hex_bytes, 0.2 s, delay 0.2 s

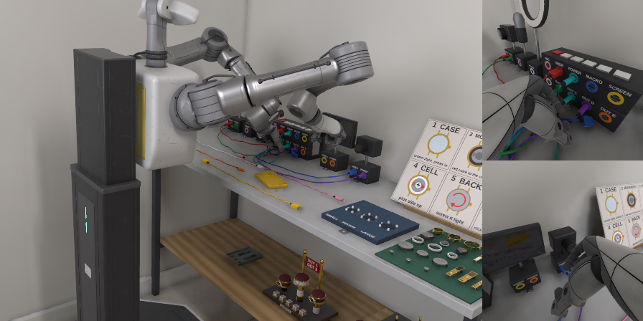R 336 510 1773, 6 81 58, 99 0 -10, 22, tips 15 24 122, 17 77 124, 7 47 80, -11 44 71. L 202 618 2009, 58 81 7, 12 0 -99, 6, tips 17 -35 122, 18 -67 124, 7 -47 80, -11 -43 72. Base. Camera 655, 2 32 95, 100 -6 0

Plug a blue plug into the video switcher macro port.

800800800800800800CA2800800800800800800800800800800800800800800800800800800F5B8027E980080A81B7FF800800800800800800800800800
